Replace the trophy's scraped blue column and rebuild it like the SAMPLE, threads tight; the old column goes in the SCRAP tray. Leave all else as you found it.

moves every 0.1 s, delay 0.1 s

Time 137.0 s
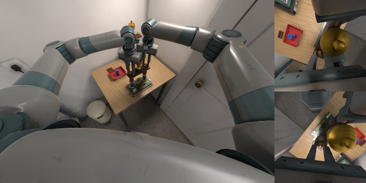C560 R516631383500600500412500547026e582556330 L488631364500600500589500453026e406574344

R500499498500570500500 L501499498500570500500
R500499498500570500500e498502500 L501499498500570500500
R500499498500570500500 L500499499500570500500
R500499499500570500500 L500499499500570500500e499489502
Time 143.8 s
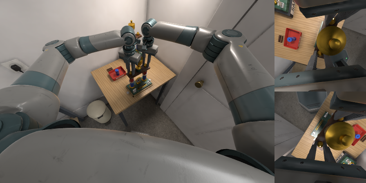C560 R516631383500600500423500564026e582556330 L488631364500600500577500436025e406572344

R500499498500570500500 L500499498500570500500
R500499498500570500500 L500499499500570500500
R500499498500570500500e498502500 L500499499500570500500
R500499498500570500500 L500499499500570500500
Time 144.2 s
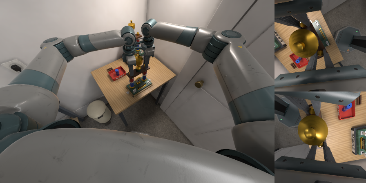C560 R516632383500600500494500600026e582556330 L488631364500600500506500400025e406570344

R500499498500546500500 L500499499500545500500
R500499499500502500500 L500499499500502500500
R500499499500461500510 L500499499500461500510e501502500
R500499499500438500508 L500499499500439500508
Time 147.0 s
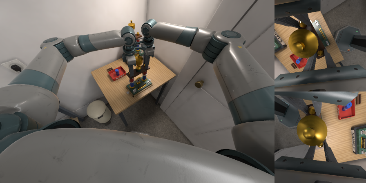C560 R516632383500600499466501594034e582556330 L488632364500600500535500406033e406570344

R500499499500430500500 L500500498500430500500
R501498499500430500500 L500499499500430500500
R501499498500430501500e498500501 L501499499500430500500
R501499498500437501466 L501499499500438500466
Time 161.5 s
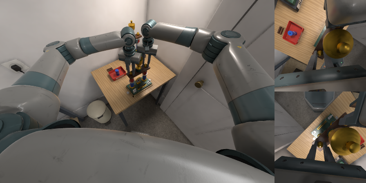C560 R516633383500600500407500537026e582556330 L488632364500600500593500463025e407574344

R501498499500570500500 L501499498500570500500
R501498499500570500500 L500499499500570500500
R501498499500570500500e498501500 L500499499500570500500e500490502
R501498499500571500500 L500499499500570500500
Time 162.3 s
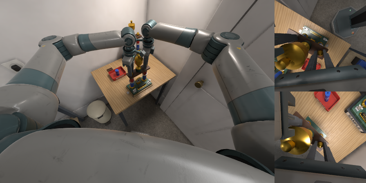C560 R516633384500600500532500595026e582558330 L488632364500600500468500405025e406568345

R501498498500438500508 L500499499500438500508
R501499498500431500500 L501499499500431500500
R501500498500429500500 L501499499500430500500e504507500
R501500498500430500500 L501499499500430500500
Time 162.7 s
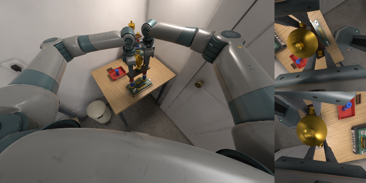C560 R516632384500600499466501594034e582556330 L488632364500600500534500406033e406571344

R501499499500430500500e498497500 L501499499500430500500
R500499499501430500500 L501499498500430500500
R500498499500430500500 L501498498500430500500
R500499498500437501466 L501498498500437500466
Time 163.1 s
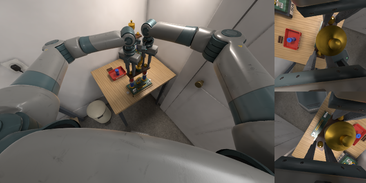C560 R516632383501600500404501529034e582555330 L488632364500600500596500471033e406574344

R501498499500475501500 L500499499500475500500
R501499499500518500500e499500500 L501499499500518500500e501495501
R501499499500551500500 L501499499500551500500
R501499499500565500500 L501499499500564500500
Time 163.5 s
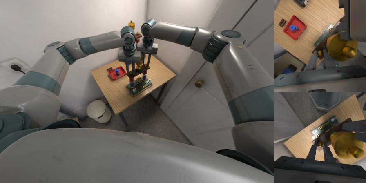C560 R516632384500600499402500518026e582556330 L488632364500600500598500482025e407575344

R501499499500568500500e498503500 L501499499500568500500
R501499499500569500500 L501499499500568500500
R501499499500568500500e497499501 L501499499500569500500
R501499499500568500500 L501499499500568500500
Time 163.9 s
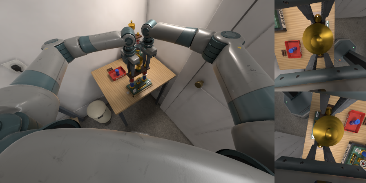C560 R516633384500600500444500583026e582557330 L488632364500600500557500418025e406572344

R501499498500568499500 L501499499500568500500
R501499498500565499500 L501499499500565500500
R501499498500546499500 L501499499500546500500
R501499498500525500500 L501499499500525500500
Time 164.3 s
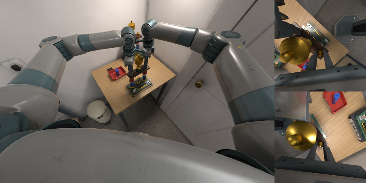C560 R516632384500600500518500598026e582557330 L488632364500600500482500402025e406569345

hold
hold
hold
hold
R501499498500477500500 L501499499500477500500e500500500
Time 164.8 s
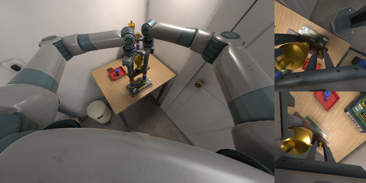C560 R516632384500600500531500595026e582557330 L488632364500600500469500405025e406569345

R501498498500455500510 L501499499500455500510
R501498498500437500508e497496501 L501499499500437500508
R501498498500433500500 L501499499500433500500
R501499499500432500500 L500499499500432500500
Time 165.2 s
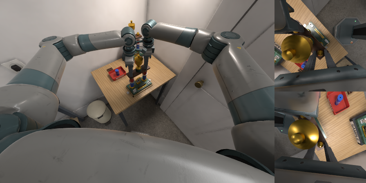C560 R516632383500600500482500598034e582556330 L488632364500600500519500402033e406570344

R500499499500432500500 L500499499500432500500
R500499499500432500500e498501500 L500499498500432500500e503508499
R501499499500432500500 L501499498500432500500
R501499498500431501500 L501498499500432500500
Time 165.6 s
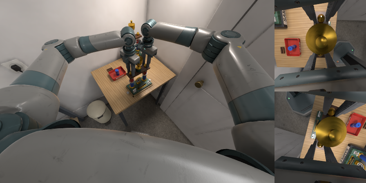C560 R516632383500600500423501563034e582556330 L488632364500600500578500437033e406573344

R501499498500439501466e498499501 L501499499500439500466
R501499498500476500500 L501499499500476500500
R501499499500519500500 L501499499500519500500
R501499499500552500500 L501499499500552500500
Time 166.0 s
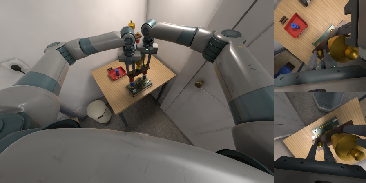C560 R516632383500600500400500501026e582555330 L488632364500600500600500499025e407575344

R501499499500565500500e498503500 L501499499500565500500e501488503
R501499499500568500500 L501499499500568500500
R501499499500568500500 L501499499500568500500
R501499499500568500500e497500501 L500499499500568500500
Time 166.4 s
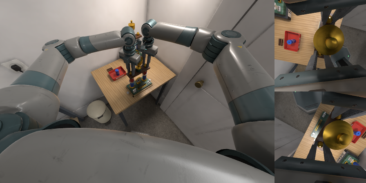C560 R516632384500600500422500562026e582556330 L488632364500600500578500438025e406572344

R501499499500568499500 L500499499500568500500
R501499499500568499500 L500499499500568500500
R501499498500565499500 L500499499500565500500
R501499498500547500500 L500499499500546500500
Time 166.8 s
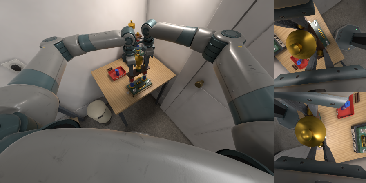C560 R516632384500600500490500599026e582556330 L488632364500600500510500400025e406569345

R501499498500526500500
L500499499500508500500
hold
hold
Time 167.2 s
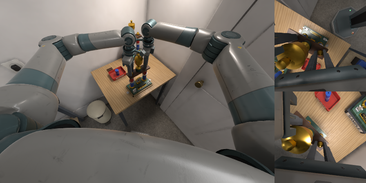C560 R516632384500600500530500596026e582557330 L488632364500600500470500405025e406568345

hold
L501499499500478500500e503499501
L501499499500455500510
L501499499500438500508
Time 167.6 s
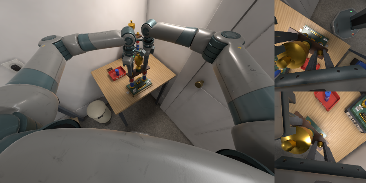C560 R516632384500600500530500595026e582557330 L488632364500600500481500402025e406568345

L500499499500433500500
L500499499500432500500
L500499498500431500500
L501499498500432500500
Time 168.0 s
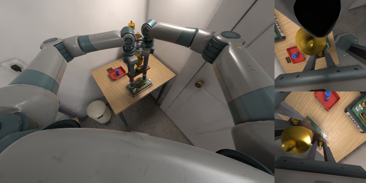C560 R516632383500600500530500595026e582557330 L488632364500600500555500417033e406571344

L501499498500432501500e504507500
L501498499500432501500
L501499499500439500466
L501499499500476500500
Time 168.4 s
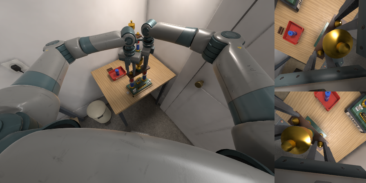C560 R516632383500600500530500595026e582557330 L488632364500600500598500482033e407573344

L501499498500519500500
L501499498500552500500
L501499498500565500500
L501499498500568500500e499490502
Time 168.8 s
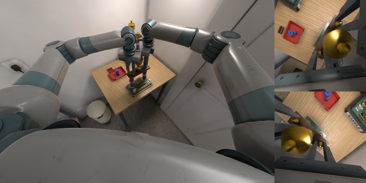C560 R516632383500600500530500595026e582557330 L488632364500600500593500464025e407574344

L501499498500568500500
L500499498500568500500
L500499499500569500500
L500499499500570500500
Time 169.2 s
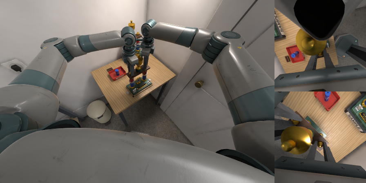C560 R516632383500600500530500595026e582557330 L488632364500600500531500405027e406570344

L501499499500566500500
L501499499500547500500
L500499499500526500500
hold
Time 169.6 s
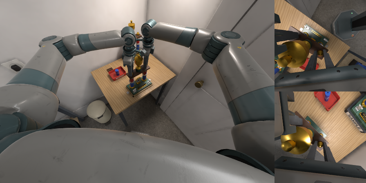C560 R516632384500600500530500595026e582557330 L488632364500600500472500404026e406569345

hold
hold
L500499499500501500510
L500499499500501500508
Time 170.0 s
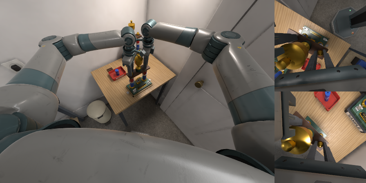C560 R516632384500600500530500595026e582557330 L488632364500600500470500405036e406569345

L501499499500497500500
L501499499500479500500e502499501
L501499499501458500500
L500499499501443500500
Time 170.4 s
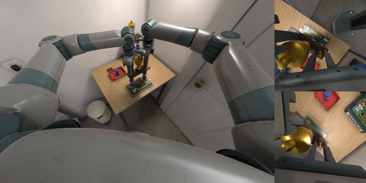C560 R516632383500600500530500595026e582557330 L488632364500600500482500402034e406568345

L500499498500440500500
L500499498500456500500
hold
hold
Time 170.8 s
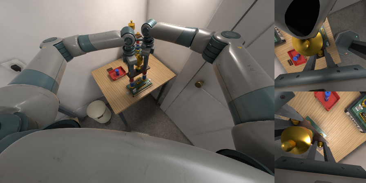C560 R516632383500600500530500595026e582557330 L488632364500600500542500409034e406570344

L501499499500499500466
hold
L501499499
hold
L501499499500502500500
L501499499500513500500
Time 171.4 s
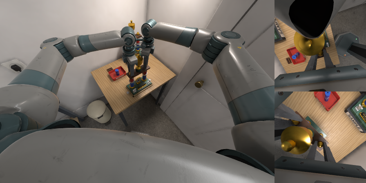C560 R516632384500600500530500595026e582557330 L488632364500600500544500410026e406570344

L501499499500527500500
L500499499500539500500
L500499499500544500500
L500499499500545500500
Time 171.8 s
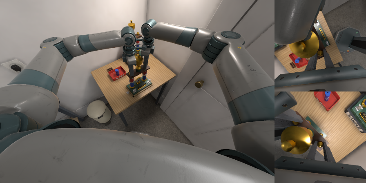C560 R516632383500600500530500595026e582557330 L488632364500600500522500403026e406570344

L500499499500543500500e502492502
L500499499500531500500
L500499499501517500500
L500499499501506500500
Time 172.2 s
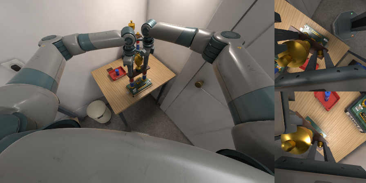C560 R516632384500600500530500595026e582557330 L488632364500600499473499404026e406568345

hold
hold
R501499498500500500510 L501498499500501500510
hold
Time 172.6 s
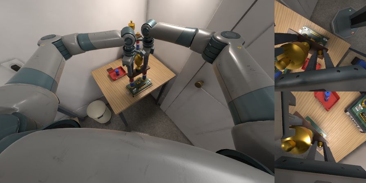C560 R516632384500600500530500595026e582557330 L488632364500600500470500405026e406568345

R501499499
hold
R501498499500499500500 L500498499500499500500
R501491499500493500500 L500492499500492500500
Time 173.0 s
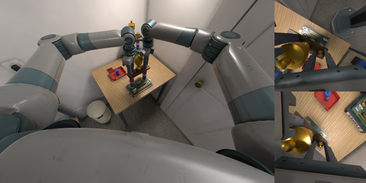C560 R516632383500600500530500595036e582557330 L488632364500600500469500405036e406567345

R501483498500486500500 L500484499500485500500
R501477498500480500500 L500477498501479500500
R503476498500477500500 L499475498501477500500
R506476498500477500500e503486500 L495476497500477501500e500493501
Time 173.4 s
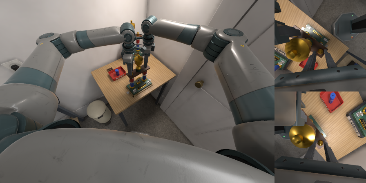C560 R516627383500600500514500599036e582555330 L488627364500600500486500401036e406566345

R511477498500477500534e507486499 L489479496500478501534e491492498
R520478498500477500500e515487497 L477481494500478500500e479491493
R530479498500477500500e522489494 L465481492500477500500
R538479498500477500500e528491492 L455483490500476500500
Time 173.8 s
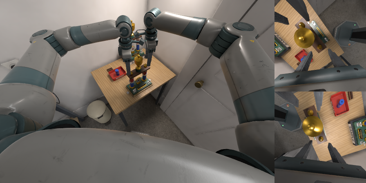C560 R522619383500600500483500599070e587549328 L481619363500600501517501401070e399562343

R542480497500476500500e531491490 L450484489499476500500
R544480498500476500500e531491489 L449485489500476500500
R544481498500476500500 L449485489499476500500
R539483498500479500500 L456486490500479501500
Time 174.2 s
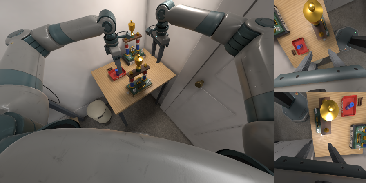C560 R534613383500600500460500592070e596545326 L466614360500600500541500409070e387559337

R533486497500482500500 L464489491499482501500
R522491497 L478493494500489501500
R512495498499495500500
hold
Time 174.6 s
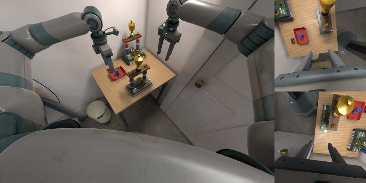C560 R545609383500600500443500582070e605543322 L454611358500600500558500418070e375557330

hold
hold
hold
hold
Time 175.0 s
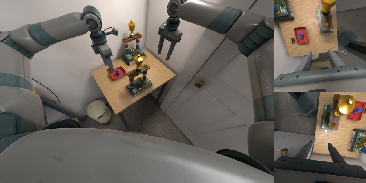C560 R545609383500600499443501582070e605543322 L454611358500600500558500418070e375557329

hold
hold
hold
hold
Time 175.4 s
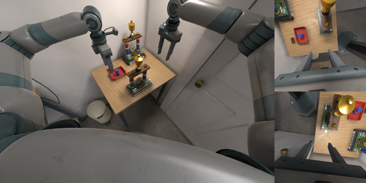C560 R545609383500600499443501582070e605543322 L454611358500600500558500418070e376557330

hold
hold
hold
hold
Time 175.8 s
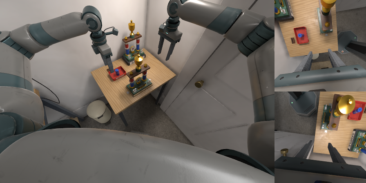C560 R545609383500600499443501582070e605543322 L454611358500600500558500418070e376557330

done
